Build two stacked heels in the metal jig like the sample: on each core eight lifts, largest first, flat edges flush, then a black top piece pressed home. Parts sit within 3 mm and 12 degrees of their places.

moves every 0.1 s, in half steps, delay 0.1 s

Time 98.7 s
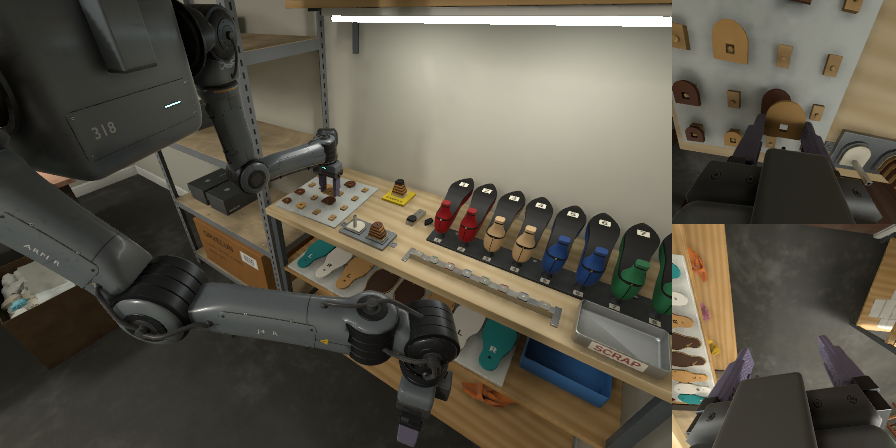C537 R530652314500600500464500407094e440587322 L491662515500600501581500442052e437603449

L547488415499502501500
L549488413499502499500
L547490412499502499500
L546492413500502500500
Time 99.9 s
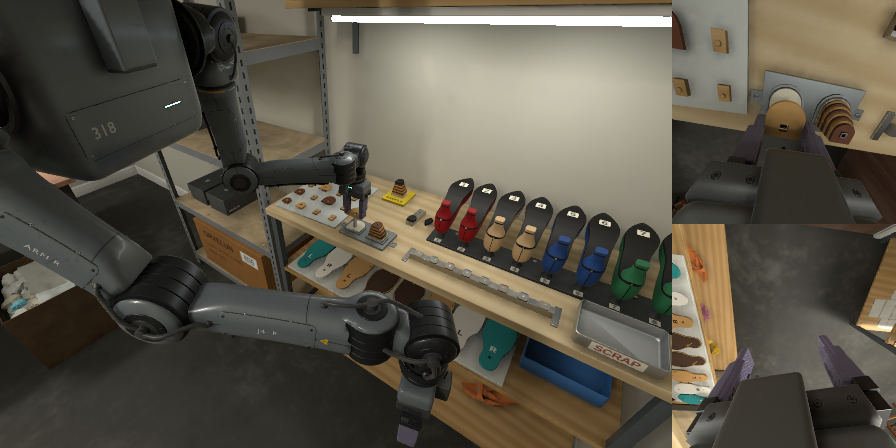C537 R530652314500600500464500407094e440587322 L512660476500600500580500440052e432604450

hold
hold
hold
hold
L501524501
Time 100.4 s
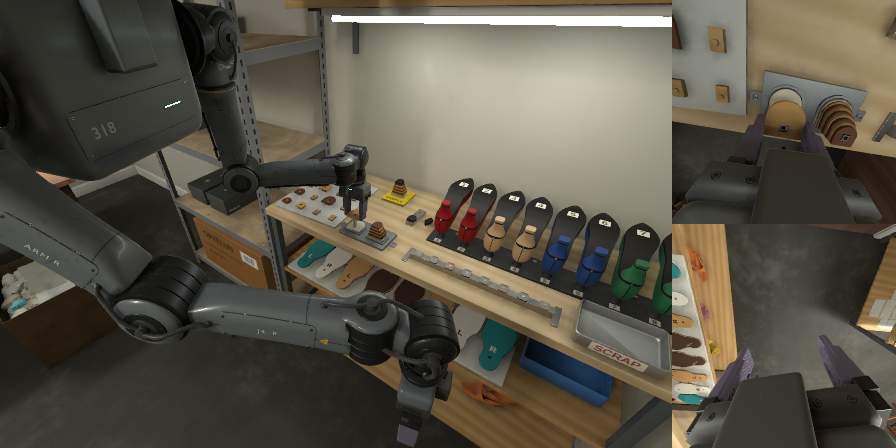C537 R530652314500600500464500407094e440587322 L512661476500600500580500440052e433604448

L501546501
L500552497
L500544500
L500526503
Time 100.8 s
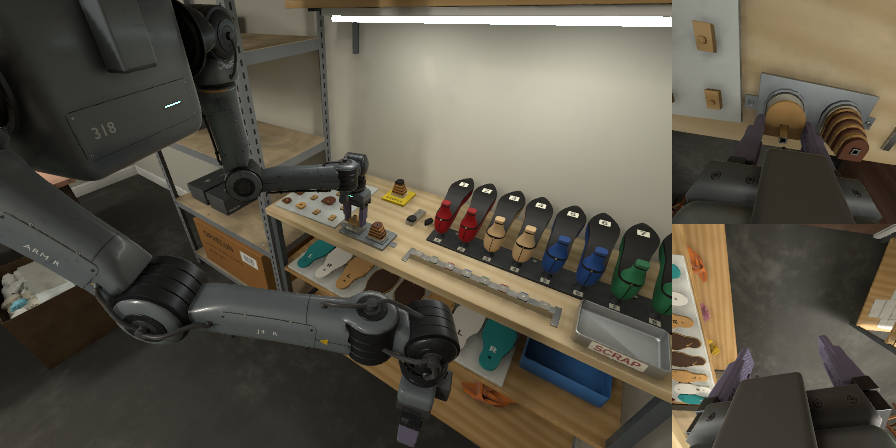C537 R530652314500600500464500407094e440587322 L512669476500600500580500440052e436604440

L500508500
hold
hold
L500500500500500500511
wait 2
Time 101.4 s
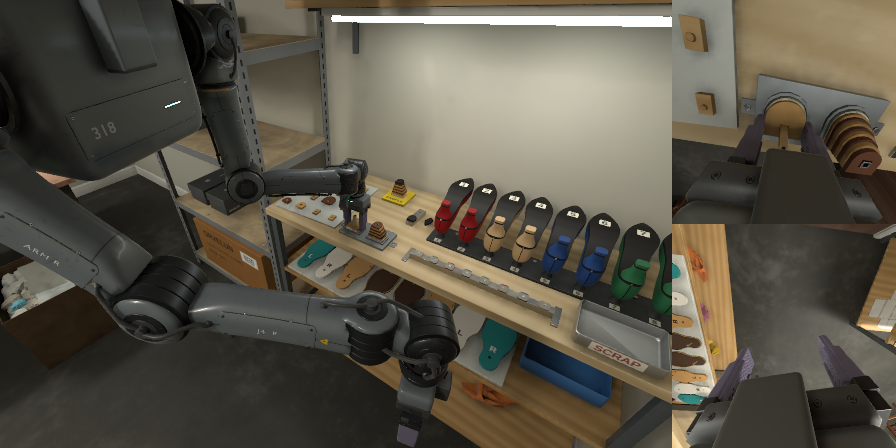C537 R530652314500600500464500407094e440587322 L512672476500600500580500440052e438604437

hold
hold
hold
L500494503
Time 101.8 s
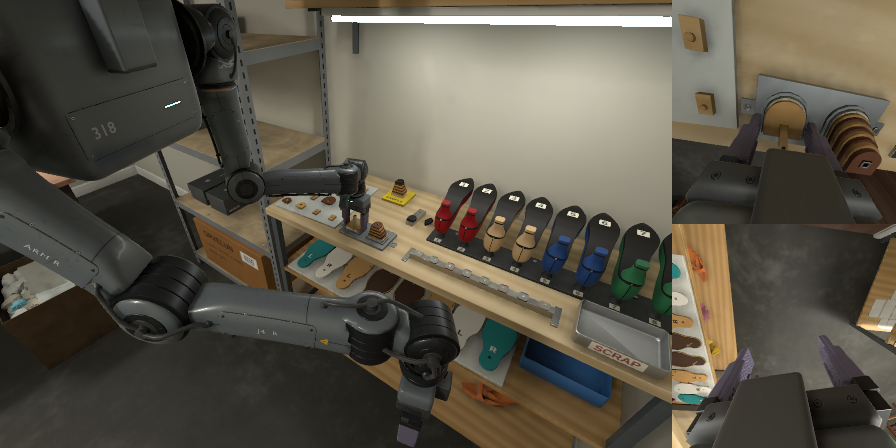C537 R530652314500600500464500407094e440587322 L512672476500600500580500440063e438604437

L501484501
L501462501
L499438501
L492438509
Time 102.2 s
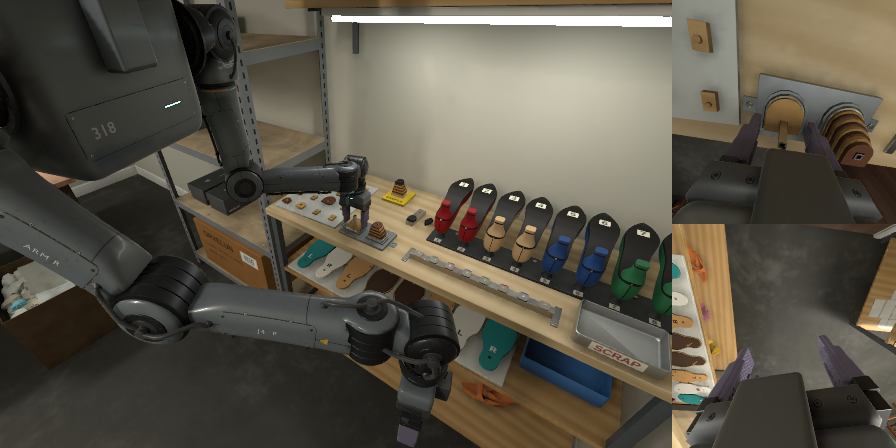C537 R530652314500600500464500407094e440587322 L512668476500600500580500440063e436604441

L486458523
L475480544499498501500
L461496570
L451508587500498500500
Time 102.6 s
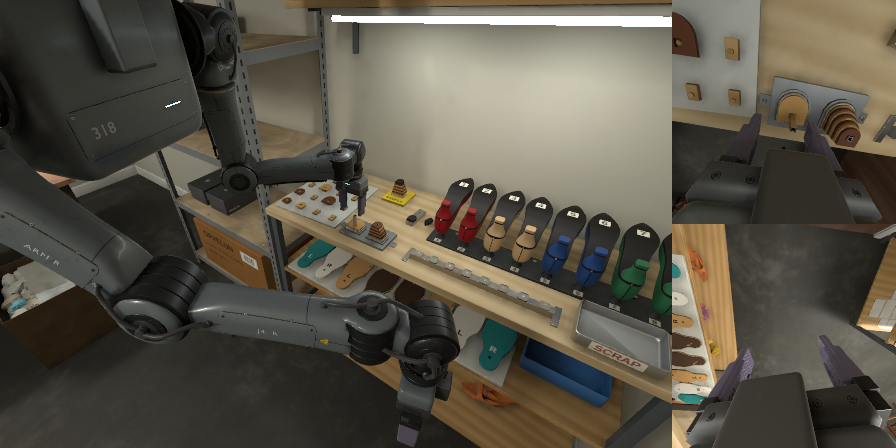C537 R530652314500600500464500407094e440587322 L509658482500600500580500440063e431603450

L450516591
L451518589500498500500
L451520589500496500500
L454520587
